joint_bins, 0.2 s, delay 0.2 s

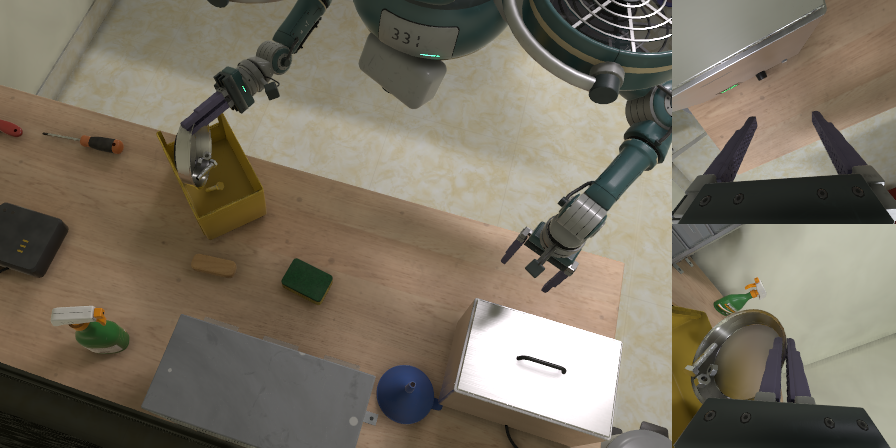R joints -43 2 20 115 -142 -18 -84, 275 -380 260, 91 -42 3, -22 -42 88, 5. L joints 34 64 -52 97 -112 73 6, 325 312 157, 8 -7 -99, -35 -94 4, 80. Torso joints 728. Camera 800 71 1250, -39 -11 -92, -30 95 1

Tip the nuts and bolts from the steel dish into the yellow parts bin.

134 134 109 106 123 91 105 0 128 128 128 128 128 128 128 255 128
